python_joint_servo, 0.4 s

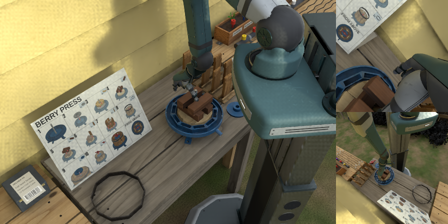R joints 60 70 125 -44 -15, 242 -307 167, -19 3 -98, 65 -74 -15, 71, tips 15 -12 123, 15 104 124, 6 44 75. Torso joints 986. Base. Camera 401 710 1153, -6 -68 -73, -100 9 -1
arm.servo_j([1.052, 1.221, 2.182, -0.765, -0.255])
arm.gripper.move(0.071)
arm.move_thumb(0.015, -0.012, 0.123)
arm.move_index(0.015, 0.104, 0.124)
arm.move_middle(0.006, 0.044, 0.075)
torso.move(0.986)
base.move(0.000, 0.000, 0.000)

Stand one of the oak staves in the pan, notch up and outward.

arm.servo_j([1.073, 1.213, 2.217, -0.809, -0.208])
arm.gripper.move(0.051)
arm.move_thumb(0.015, 0.004, 0.125)
arm.move_index(0.015, 0.092, 0.125)
arm.move_middle(0.006, 0.044, 0.074)
